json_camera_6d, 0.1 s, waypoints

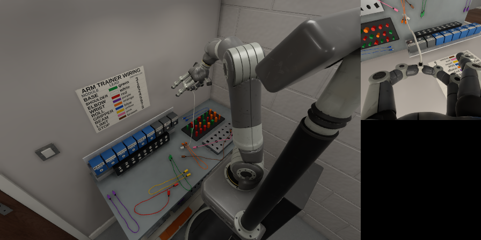R 53 -184 1021, -42 58 70, -80 12 -59, 6, tips 0 -17 157, 30 94 176, 0 12 160, -30 95 177. Base. Camera 1084, -2 -74 -67
{"arm": {"position": [0.053, -0.184, 1.021], "rotation": [0.426, 0.807, -0.410, -0.800, 0.123, -0.587], "gripper": 0.006, "thumb": [0.000, -0.017, 0.157], "index": [0.030, 0.094, 0.176], "middle": [0.000, 0.012, 0.160], "ring": [-0.030, 0.095, 0.177]}, "base": [0.000, 0.000, 0.000]}

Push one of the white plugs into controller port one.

{"arm": {"position": [0.030, -0.213, 0.987], "rotation": [0.409, 0.817, -0.406, -0.828, 0.146, -0.541], "gripper": 0.000, "thumb": [0.000, 0.000, 0.146], "index": [0.030, 0.094, 0.176], "middle": [0.000, -0.015, 0.142], "ring": [-0.030, 0.095, 0.177]}, "base": [0.000, 0.000, 0.000]}
